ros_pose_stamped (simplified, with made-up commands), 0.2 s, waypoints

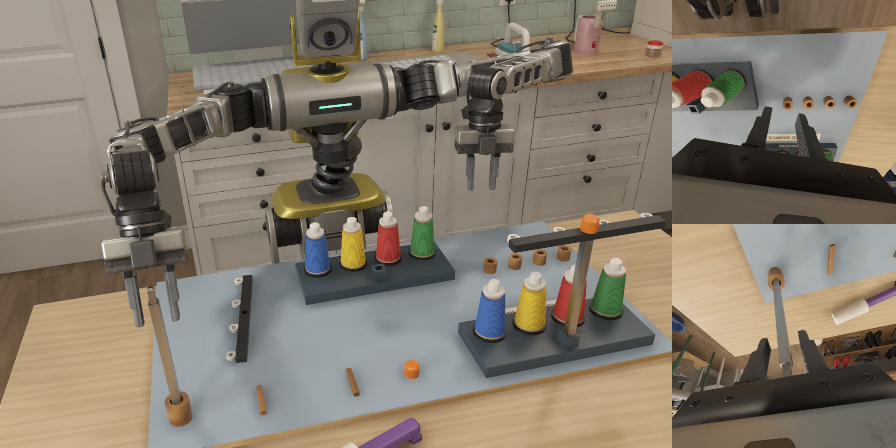R 645 -390 1103, 42 1 -91, 0 100 1, 40. L 332 260 1074, 10 -2 -99, 25 97 0, 34. Base. Camera 1401 -265 1652, -85 17 -50, 22 98 -4
right_pose: {position: {x: 0.6448, y: -0.3897, z: 1.1028}, orientation: {x: 0.001, y: 0.976, z: 0.003, w: 0.216}}
right_gripper: {position: 0.0399}
left_pose: {position: {x: 0.3320, y: 0.2598, z: 1.0740}, orientation: {x: 0.128, y: 0.991, z: -0.005, w: 0.051}}
left_gripper: {position: 0.0339}
base: {forward: 0.0000, left: 0.0000, turn_left: 0.000}

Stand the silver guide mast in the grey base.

right_pose: {position: {x: 0.6507, y: -0.3895, z: 1.0868}, orientation: {x: 0.001, y: 0.976, z: 0.003, w: 0.217}}
left_pose: {position: {x: 0.3320, y: 0.2598, z: 1.0741}, orientation: {x: 0.128, y: 0.991, z: -0.005, w: 0.051}}
